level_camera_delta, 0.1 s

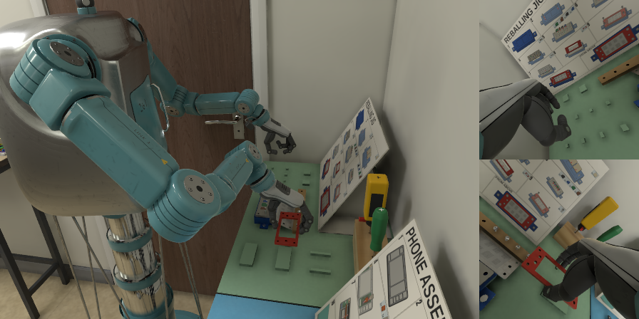R 94 557 719, 0 100 0, 97 0 -22, 51, tips 15 14 124, 21 79 125, 4 80 125. L 112 537 1096, 1 100 -1, -100 1 -4, 8, tips 18 -31 106, 18 -64 108, 6 -43 74. Base. Camera 624, -3 45 89, 100 6 0

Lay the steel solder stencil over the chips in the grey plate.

R533500459500500500486t502521497i500486498m500493499 L500500500500500500501t500501500i500500500m500500500
